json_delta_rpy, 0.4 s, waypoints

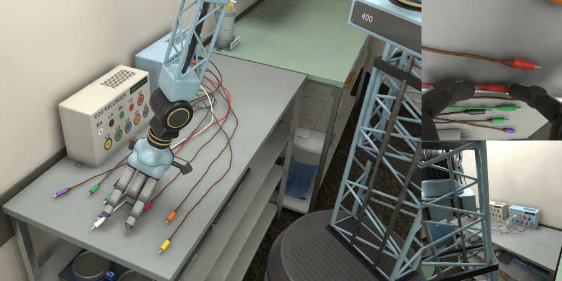R 772 -150 9, 29 -14 -95, 71 69 12, 45, tips 0 -35 157, 30 125 157, 0 33 160, -30 124 157. Base. Camera 1052 678 790, -42 -70 -57, -87 49 4

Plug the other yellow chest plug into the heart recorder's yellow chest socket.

{"arm": {"position": {"x": 8.5, "y": 8.7, "z": -2.3}, "rotation": {"roll": 0.2, "pitch": -0.2, "yaw": 0.0}, "thumb": {"thumb_x": 0.0, "thumb_y": 0.1, "thumb_z": 1.4}, "index": {"index_x": 0.0, "index_y": -0.1, "index_z": 0.1}, "middle": {"middle_x": 0.0, "middle_y": 0.4, "middle_z": -0.5}, "ring": {"ring_x": 0.0, "ring_y": 0.2, "ring_z": -0.2}}, "base": {"forward": 0.1, "left": 0.0, "turn_left": 0.0}}
